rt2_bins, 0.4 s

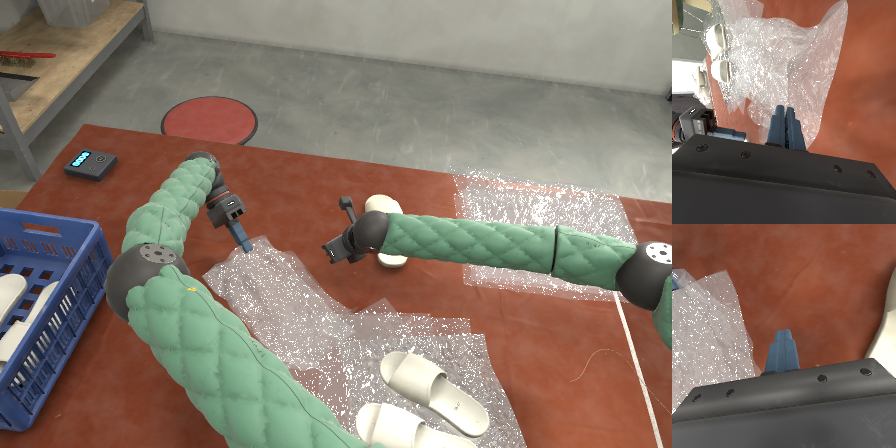R 798 455 73, 39 44 -81, 74 -67 -1, 0. L 763 652 78, -48 -60 -64, 40 51 -77, 2. Camera -11 397 1004, 69 4 -72, 13 -99 7

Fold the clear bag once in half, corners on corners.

0 173 164 105 135 121 139 254 128 128 128 128 128 128 255
